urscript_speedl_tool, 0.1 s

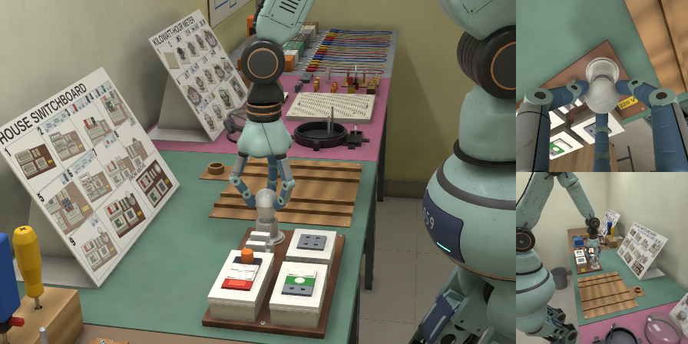R -1 519 1108, 0 100 -1, 97 0 24, 39, tips 0 -27 146, 24 14 146, -24 14 146. Base. Camera 611, -1 39 92, 100 3 0

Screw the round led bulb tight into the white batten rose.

speedl(in_tool([0.000, 0.000, 0.000, 0.00, 0.00, 0.00]), a=5)
rq_move(212)
set_thumb([0.000, 0.000, 0.000])
set_index([0.000, 0.000, 0.000])
set_middle([0.000, 0.000, 0.000])
set_base([0.000, 0.000, 0.00])
